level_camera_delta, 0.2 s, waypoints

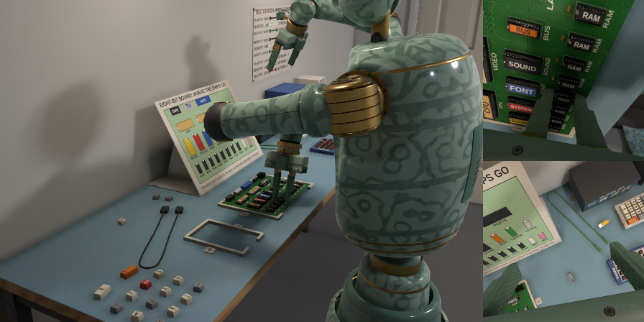R 135 240 1607, -30 91 30, 65 -3 76, 110. L 113 547 1217, -15 95 -26, 88 1 -47, 26. Base. Camera 574, 0 34 94, 100 0 0

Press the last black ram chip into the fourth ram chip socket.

R500500500 L500480500502498500500 B500500500
